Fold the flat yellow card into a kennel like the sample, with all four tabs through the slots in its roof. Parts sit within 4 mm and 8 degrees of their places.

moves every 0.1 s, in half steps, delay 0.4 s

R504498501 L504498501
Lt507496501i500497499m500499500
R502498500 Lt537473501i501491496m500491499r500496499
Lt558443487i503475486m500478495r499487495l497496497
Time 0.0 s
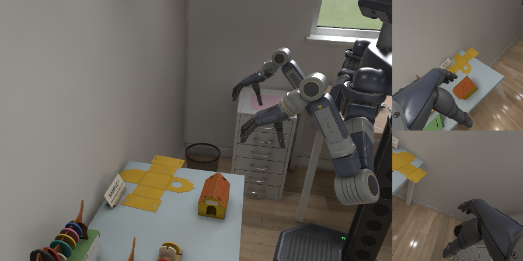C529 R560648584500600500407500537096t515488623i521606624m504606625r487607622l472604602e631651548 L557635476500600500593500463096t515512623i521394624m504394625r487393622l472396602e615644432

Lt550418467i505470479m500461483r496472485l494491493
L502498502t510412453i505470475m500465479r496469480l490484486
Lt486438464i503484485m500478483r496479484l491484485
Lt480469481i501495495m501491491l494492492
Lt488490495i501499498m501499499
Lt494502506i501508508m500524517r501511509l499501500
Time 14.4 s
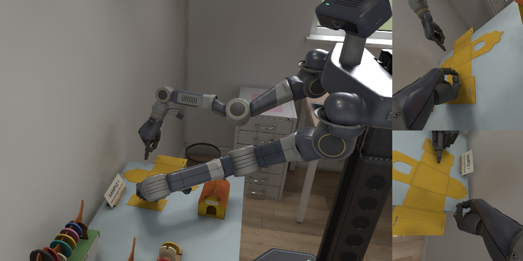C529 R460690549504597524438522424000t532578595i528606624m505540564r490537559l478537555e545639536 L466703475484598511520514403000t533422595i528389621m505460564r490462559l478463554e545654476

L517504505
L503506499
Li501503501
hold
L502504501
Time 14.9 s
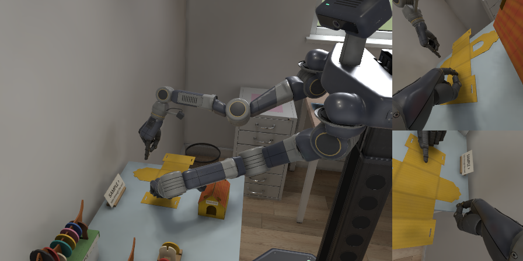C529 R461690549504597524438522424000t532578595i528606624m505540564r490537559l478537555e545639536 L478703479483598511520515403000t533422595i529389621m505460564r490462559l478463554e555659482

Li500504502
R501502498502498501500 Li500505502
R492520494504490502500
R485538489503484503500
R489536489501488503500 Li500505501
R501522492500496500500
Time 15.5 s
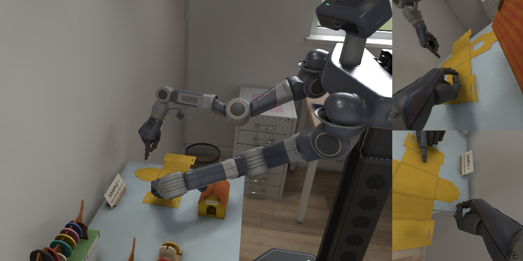C529 R460690549504597525438522424000t532578595i528606624m505540564r490537559l478537555e545639536 L478704479484598512520515403000t533422595i529389621m505460564r490462559l478463554e555659482

R508508492498500499500 Li499505501
R511502489497502497500i501504497 Li499505502
R510502487i501504496 Li499506502
R510502487i501505496
R509504493494498504500i501504496
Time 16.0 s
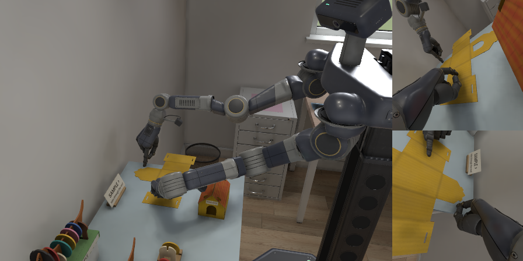C529 R458697547501596527445523420000t532578595i528606624m505540564r490537559l478537555e543638539 L478704480484598512520515403000t533422595i529390621m505460564r490462559l478463554e555659482

R510504498486498507500i503504497 Li499506503
R508498501481498509500i503502498e507510494 Li499506503
R508494501478498512500i504502498
R510490502475496513500i504503498 Li499505502
R513486501473494513500i505503499
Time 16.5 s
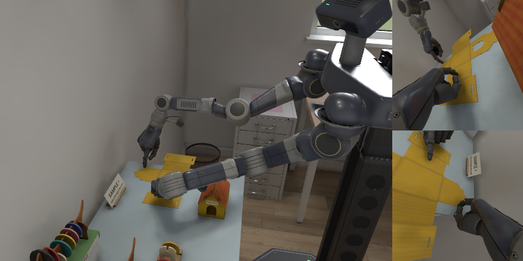C529 R459698545501597523444520420000t532578595i526608621m505540564r490537559l478537555e545640537 L478704480484598512520515403000t533422595i529390621m505460564r490462559l478463554e555659482

R517484501472494510500i505504499
R521482496473494508500i505502500
R528488484476492505500i506502500 Li500504501
R533496473481488503500i506501500
R532492466486486498500i506501500
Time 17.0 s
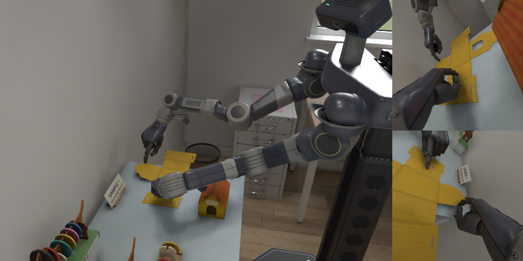C529 R460696546489599503444496417000t532578595i527609619m505540564r490537559l478537555e547644536 L478703480484598512519516403000t533422595i529391622m505460564r490462559l478463554e555659482

R529482473492486494500i503501500
R534476475499486493500i502501500
R545478475504488495500 Li499503501
R553486477509492495500i501500500e520514456
R557496478511494494500i500500501
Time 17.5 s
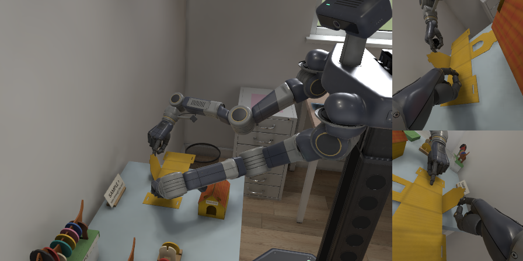C529 R467693541486597482450477416000t532578595i532611620m505540564r490537559l478537555e548647534 L478703479484598513520516403000t533422595i529391622m505460564r490462559l478463554e554659481

R554514484509496495500i499499501
R552528489506496496500i499498501 Li499502501
R544538493i498499501
R533542494i498499501
R521538496i498499501
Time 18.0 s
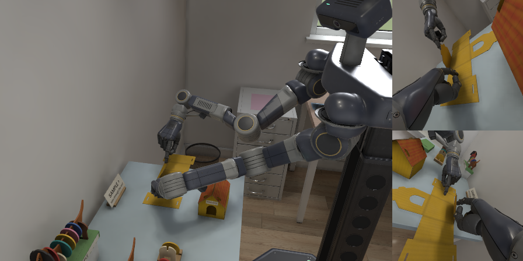C529 R479689534492599485457483411000t532578595i533612620m505540564r490537559l478537555e553650525 L478703479484598512519516403000t533422595i529391621m505460564r490462559l478463554e554659481

R512530498i497501500
R507520499i498500500
R504512500i498500500
Ri499499500
Ri499499500
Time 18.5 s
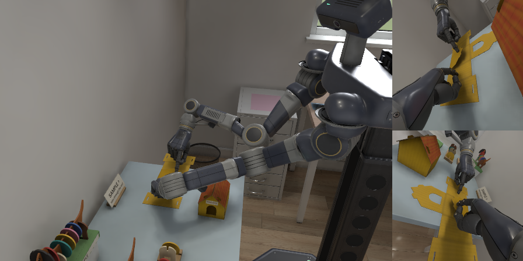C529 R490699532494599488458486410000t532578595i530611622m505540564r490537559l478537555e561659521 L478703479484598512519515403000t533422595i529390621m505460564r490462559l478463554e554659481

Ri500499500
Ri500498500
Ri500497500
Ri500496501
Ri500496501
Ri500496501 Li499502501
hold
Ri501497501
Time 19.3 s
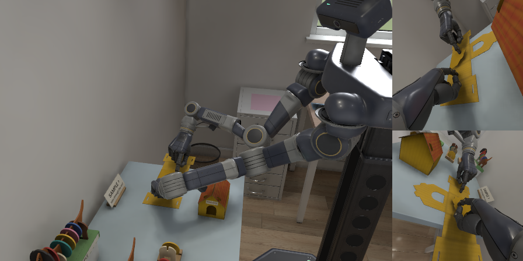C529 R490701532494599487458486410000t532578595i528612620m505540564r490537559l478537555e562660521 L478703479484598512519516403000t533422595i529390621m505460564r490462559l478463554e554659481

hold
hold
hold
Ri500497502 Li499502500
hold
Ri500496502
Ri500495502 Li499503501
hold
Li499504502
hold
hold
Li500503501
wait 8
R498488499500498500500i500495502
R490474498500496500500e480480500 Li500502502
R478458502i500499500
R468448504i500503499
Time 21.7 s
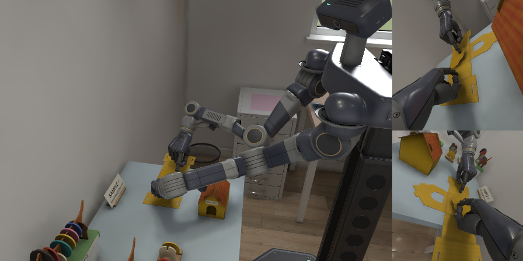C529 R490701532494599487458486410000t532578595i529610621m505540564r490537559l478537555e562660521 L478703479484598512520515403000t533422595i529390621m505460564r490462559l478463554e554659481

R459452509i500504498 Li500501501
R453462509i500503499 Li499503501
R453474509502500501500 Li499502501
R456482507 Li499504501
R462490508 Li500502500
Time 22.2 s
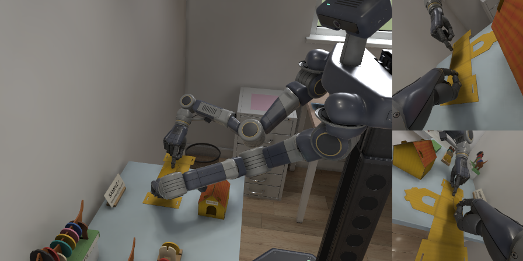C529 R485692533494599487460486410000t532578595i529608622m505540564r490537559l478537555e557654522 L478703479484598512520516403000t533422595i529390622m505460564r490462559l478463554e554659481

R469496507
R474500504 Li500501500
R481500503 Li500503500
R491500501 Li500504501
hold
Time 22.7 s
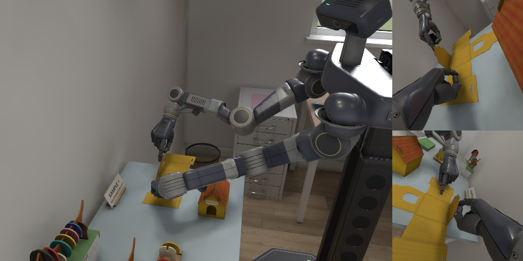C529 R473687535495599488460487409000t532578595i529610621m505540564r490537559l478537555e549646530 L478703479484598512519515403000t533422595i528389622m505460564r490462559l478463554e554659481

hold
Li500505502
hold
hold
hold
R501500498 Li500506502
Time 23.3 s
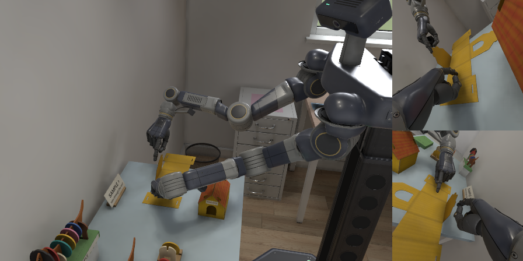C529 R469687536494599488460486410000t532578595i529610621m505540564r490537559l478537555e546643533 L478704479484598512520515403000t533422595i529389621m505460564r490462559l478463554e555659482

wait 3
R506474511499498502500
R513450521500494504500
R532442518503490508500e499490482 Li500506503
R548456505504486510500
R538508486505484513500
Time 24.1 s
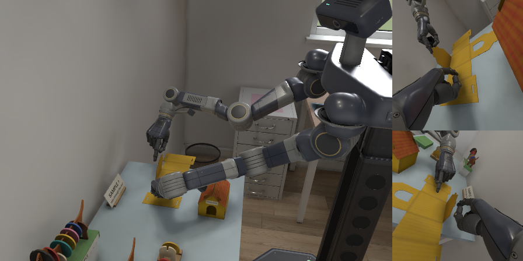C529 R469687536494599487460486409000t532578595i529610621m505540564r490537559l478537555e546643533 L478704480484598512520515403000t533422595i529389621m505460564r490462559l478463554e555659482

R515558474504486510500
R491548481502492505500 Li501506502
R475512492
R476494494 Li501506501
R487496490
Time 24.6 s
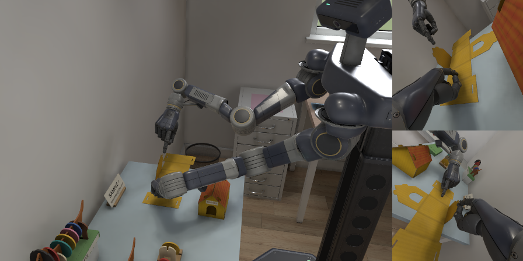C529 R476678537486599489470486406000t532578595i529610621m505540564r490537559l478537555e549644528 L478703479483598512520515403000t533422595i529390622m505460564r490462559l478463554e555659482

Li500505501
hold
Li500506502
hold
hold
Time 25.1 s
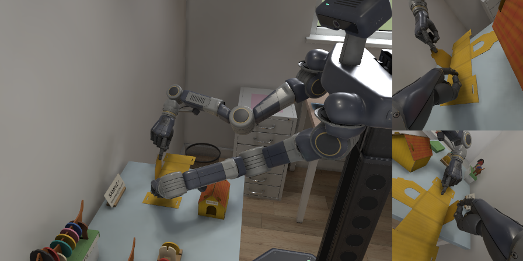C529 R471684534485598490474486404000t532578595i529610621m505540564r490537559l478537555e548645530 L478703480484598512520515403000t533422595i529390621m505460564r490462559l478463554e555659482

R501498498
R500498496
Li500506503
hold
R503500499
hold
R506500500 Li500505502
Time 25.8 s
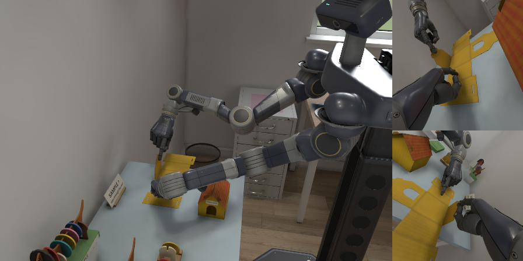C529 R471684533485598490474486404000t532578595i529610621m505540564r490537559l478537555e548645529 L478704480484598512520515403000t533422595i529390621m505460564r490462559l478463554e555659482

R528502501503502497500
R553508503509504493500 Li500504501
R579514503513504490500e539540460
R594516503516506487500e548546457
R600518505517508485500e555548462 Li500506502
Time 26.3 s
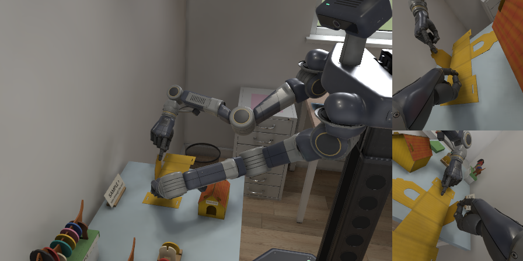C529 R471684533485598490474486404000t532578595i529610621m505540564r490537559l478537555e549645529 L478703480484598512520515403000t533422595i529390622m505460564r490462559l478463554e555659482

R602518506515508485500e558546470
R602518504515506485500e559546477
R599522502515506485500e563546483
R587536504514508486500e565544490
R568546503511506489500e560538497 Li500507502
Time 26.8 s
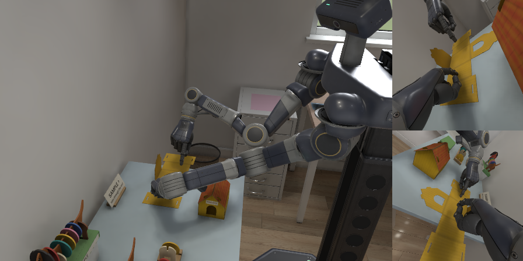C529 R493688535493600503468500405000t532578595i529610621m505540564r490537559l478537555e561656518 L478704479484598512520515403000t533422595i529389621m505460564r490462559l478463554e555659482

R537538500
R508524497
R494510493
R490502492
R488502493
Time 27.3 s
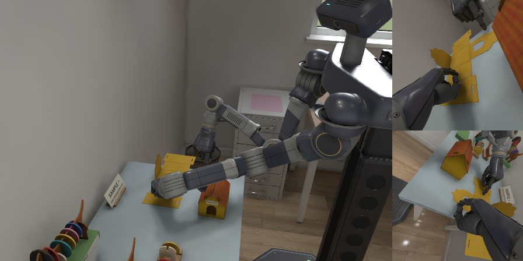C529 R519697536506599516463517409000t532578595i529610621m505540564r490537559l478537555e578669514 L478703480484598512520515403000t533422595i529390621m505460564r490462559l478463554e555659482

R492502494
R494504498495502502500
R497504501487502505500i498504499
R498500504481502509500i497505498
R498494504478500512500 Li501505502
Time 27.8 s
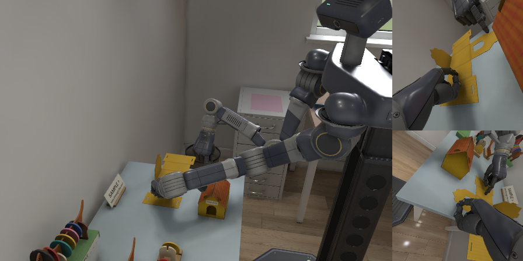C529 R517699535506599515463516408000t532578595i530608622m505540564r490537559l478537555e579669514 L478703480483598512520515403000t533422595i529390621m505460564r490462559l478463554e555659482

R496490505474500511500i497506498
R493484506472502510500i497507498
R487480505473502513500i497507497e473484502 Li501505501
R481482503473502513500i497507497 Li502504501
R470492494473504513500
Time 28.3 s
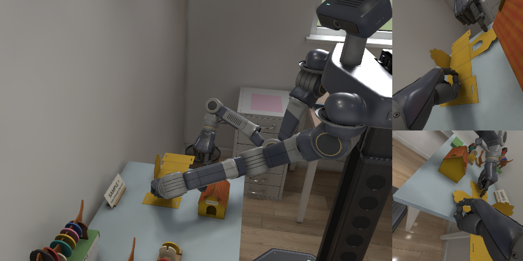C529 R516699535500600500463499407000t532578595i530607622m505540564r490537559l478537555e579670515 L478703479483598512520516403000t533422595i528391622m505460564r490462559l478463554e554659482

R463500485476506512500
R462488482489508506500 Li503503501
R465470485503510499500 Li503503501
R460466487509512495500 Li503503501
R452472491511512494500i501500500
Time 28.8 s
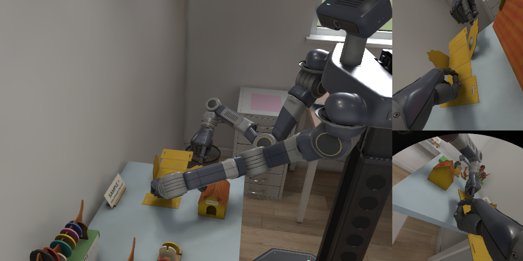C529 R511696534489596474463472411000t532578595i527613620m505540564r490537559l478537555e572666517 L478703479483598512520516403000t533422595i527391622m505460564r490462559l478463554e554659482

R447486497513514495500i501499500e474474496 Li504503501
R447498502513514495500i501499501
R452510501511516494500i501498501
R457522504510516496500 Li503503501
R468532504508516497500i500498501
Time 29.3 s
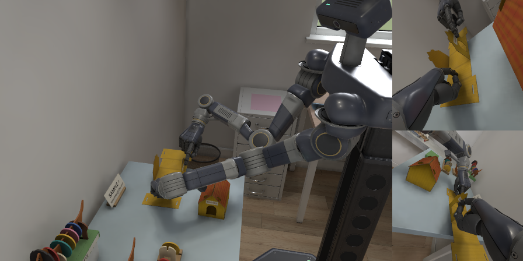C529 R499689531489597479454476414000t532578595i528614620m505540564r490537559l478537555e567661515 L478703479483598512520516403000t533422595i528391621m505460564r490462559l478463554e554659482

R477540503503514499500i500498501
R486538503i500498501 Li502503501
R493528501499504502500
R496518500
R498512499
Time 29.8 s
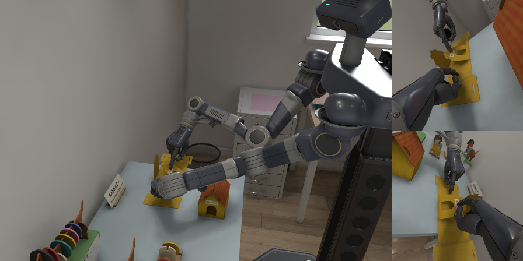C529 R487695532492599489441487420000t532578595i529611621m505540564r490537559l478537555e563658516 L478703479483598512520516403000t533422595i529390621m505460564r490462559l478463554e555659482

hold
Ri499499500
R502502501
hold
hold
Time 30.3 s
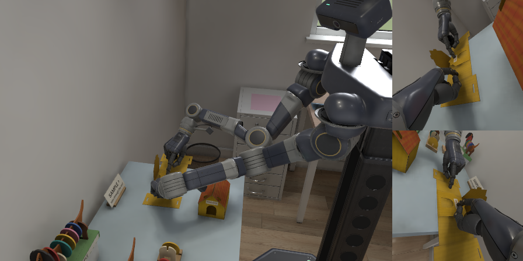C529 R485701532491599489439486422000t532578595i529610622m505540564r490537559l478537555e564660517 L478703479483598512520515403000t533422595i529390621m505460564r490462559l478463554e555659482

Li501503501
hold
hold
Ri499498501
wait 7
Ri499497501
R500498500
R496486498503494499500e487486501
R494472498503488499500e479478504
R507458499500486500500i500501500e481482503 Li501502501
R522452498500486500500
R536454498500486500500
R543460496500486500500
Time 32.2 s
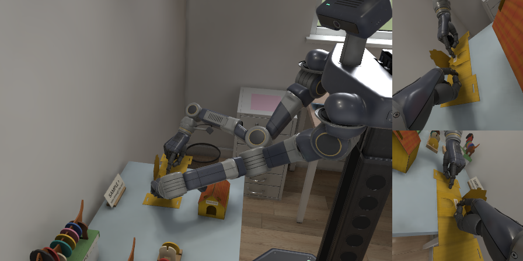C529 R484700532492599489440486421000t532578595i528608622m505540564r490537559l478537555e563659517 L478703479483598512520515403000t533422595i529390621m505460564r490462559l478463554e554659482

R544472494498486499500
R541484495498488499500 Li502503501
R536492498500490500500
R529498497501492498500
R525500497501494498500
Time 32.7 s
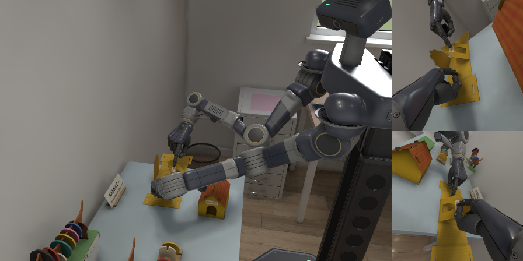C529 R489690531493599488450486414000t532578595i528609622m505540564r490537559l478537555e562657516 L478703479483598512520515403000t533422595i529390621m505460564r490462559l478463554e554659482

R520502498500494500500
hold
hold
hold
hold
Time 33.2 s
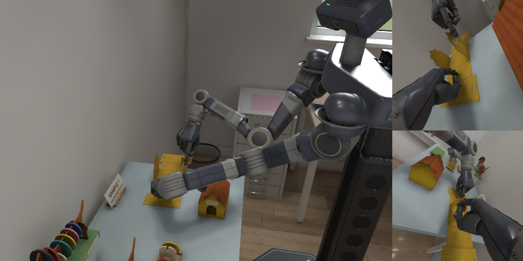C529 R499687530494599488459487410000t532578595i528609622m505540564r490537559l478537555e565659515 L478703479483598512520515403000t533422595i529390621m505460564r490462559l478463554e554659482

R501494498e493490495
R499490497498502499500 Li501503501
R482496501500506500500
R464506509500510500500
R457512510500512500500
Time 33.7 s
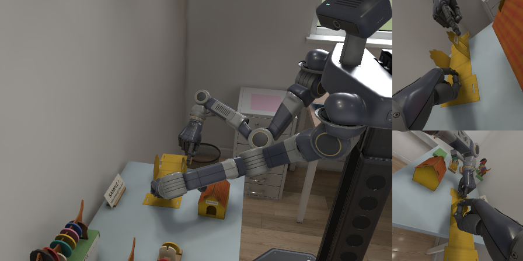C529 R501687530494599488461486409000t532578595i528609622m505540564r490537559l478537555e566660515 L478703479483598512520515403000t533422595i529390621m505460564r490462559l478463554e554659482

R458516508500514500500
R459524505499514502500
R462532503499514502500
R469538502500514500500
R478540502502512501500
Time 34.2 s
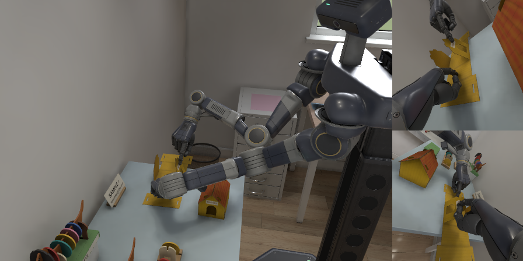C529 R493688531494599488454486412000t532578595i528609622m505540564r490537559l478537555e562657516 L478703479483598512520515403000t533422595i529390621m505460564r490462559l478463554e555659482

R485536500501508503500
R491528501499504502500e499500502
R497520501500502500500
R497510501
R500504500i500500499
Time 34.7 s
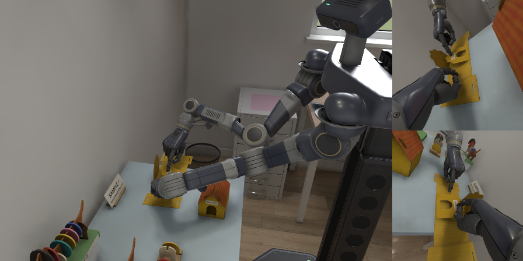C529 R484698531493599489444486418000t532578595i528609622m505540564r490537559l478537555e561657518 L478703479483598512520515403000t533422595i529390621m505460564r490462559l478463554e555659482

hold
hold
Ri499499501
R502502501
hold
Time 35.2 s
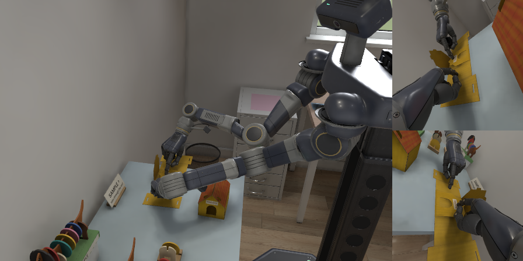C529 R482701532492599488443486419000t532578595i529610621m505540564r490537559l478537555e561657519 L478703479483598512520515403000t533422595i529390621m505460564r490462559l478463554e555659482

hold
hold
hold
Li502504501
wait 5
Li502503502
hold
hold
Li502502501
Ri498498501 Li502504501
hold
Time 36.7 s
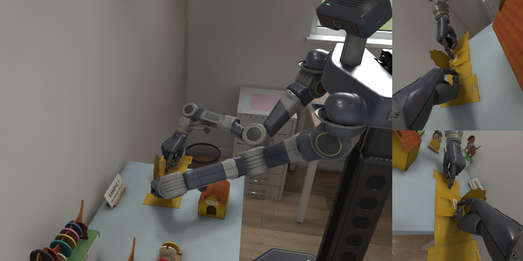C529 R482701532492599488443485419000t532578595i529610621m505540564r490537559l478537555e561657519 L478703479483598512520515403000t533422595i529390621m505460564r490462559l478463554e555659482

hold
Li502502501
Li502503501
R503496499 Li502502500
R507482499 Li501503500
R513466499502496501500i500498500
R522452498500490500500i501500500 Li501503501
R533450499500486500500i501501499 Li501504502
R540456497500484500500
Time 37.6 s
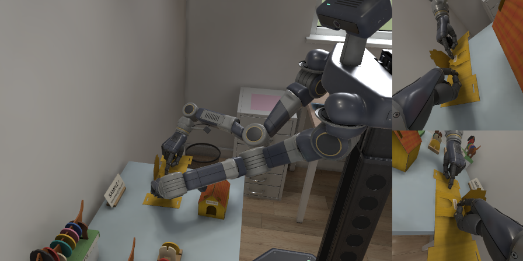C529 R483701532492599488443485419000t532578595i528610622m505540564r490537559l478537555e561657519 L478703479483598512520515403000t533422595i529390621m505460564r490462559l478463554e554659482

R543466496501486498500
R543478496501488498500e506500490
R538488497500490500500
R532496496498490499500
R528500496499492497500
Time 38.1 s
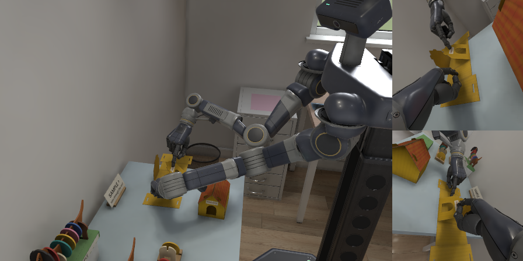C529 R488691531492599488449486415000t532578595i528609622m505540564r490537559l478537555e562657517 L478704479483598512520515403000t533422595i529390621m505460564r490462559l478463554e555659482

R522502498500494500500
R515502500500496500500
R509500499
hold
hold
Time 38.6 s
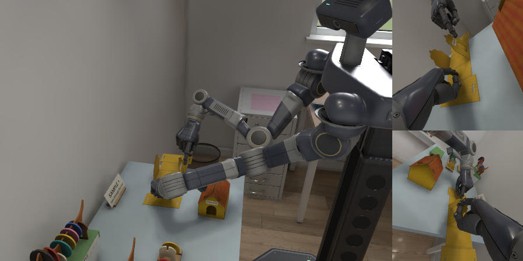C529 R498687530494599487459486410000t532578595i528609621m505540564r490537559l478537555e565659515 L478703479483598512520515403000t533422595i529390621m505460564r490462559l478463554e555659482

hold
R501494498 Li501504501
R497490497
R480496500500504500500
R462506508500510500500
R457512510500514500500
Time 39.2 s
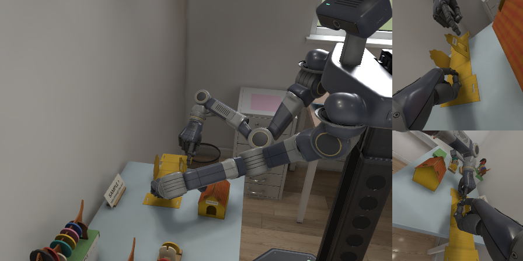C529 R501687530495599487461486409000t532578595i528609621m505540564r490537559l478537555e566659515 L478703479483598512520515403000t533422595i529390621m505460564r490462559l478463554e555659482

R458516508500514500500
R459524505501514503500i500501500e487490505
R462532503501514503500 Li500504502
R470538500499512502500
R478540502500512500500
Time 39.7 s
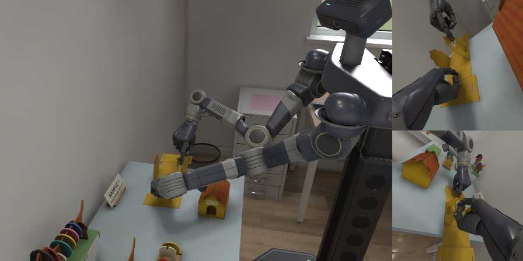C529 R494688531494599487455486412000t532578595i528609621m505540564r490537559l478537555e563657516 L478703479483598512520515403000t533422595i529390621m505460564r490462559l478463554e555659482

R484536502500510500500
R491528501
R496520500
R499512502
hold
